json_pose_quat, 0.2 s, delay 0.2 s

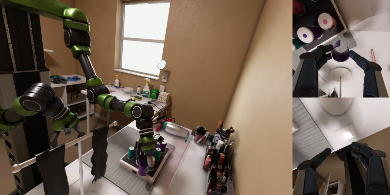R 398 -116 188, 0 0 -100, -46 -89 0, 50, tips 0 -34 145, 12 33 146, -12 33 147. L 698 11 128, 0 0 -100, 77 -64 0, 35, tips 0 26 145, 12 -28 147, -12 -25 147. Base. Camera 837 -420 593, -34 88 -32, 91 40 12
{"right": {"position": [0.398, -0.116, 0.188], "rotation": [0.002, 0.972, -0.235, -0.001], "gripper": 0.050, "thumb": [0.000, -0.034, 0.145], "index": [0.012, 0.033, 0.146], "middle": [-0.012, 0.033, 0.147]}, "left": {"position": [0.698, 0.011, 0.128], "rotation": [0.001, -0.907, -0.422, -0.002], "gripper": 0.035, "thumb": [0.000, 0.026, 0.145], "index": [0.012, -0.028, 0.147], "middle": [-0.012, -0.025, 0.147]}, "base": [0.000, 0.000, 0.000]}

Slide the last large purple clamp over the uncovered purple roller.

{"left": {"position": [0.656, 0.081, 0.173], "rotation": [0.009, -0.949, -0.316, 0.001], "gripper": 0.020, "thumb": [0.000, 0.015, 0.142], "index": [0.012, -0.018, 0.145], "middle": [-0.012, -0.016, 0.145]}}
